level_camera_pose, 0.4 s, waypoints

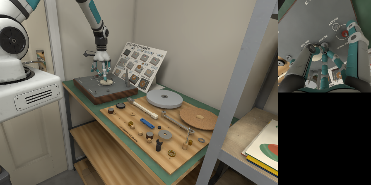R -210 335 997, 2 100 2, 78 -2 62, 12, tips 0 -13 146, 90 -29 145, 10 11 147, -7 11 146, -100 -33 140. Base. Camera 436, 3 41 91, 100 -8 0
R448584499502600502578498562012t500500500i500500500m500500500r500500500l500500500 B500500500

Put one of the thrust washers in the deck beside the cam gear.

R447584500502600502578498562000t500508496i499500500m494495496r503495497l499500499
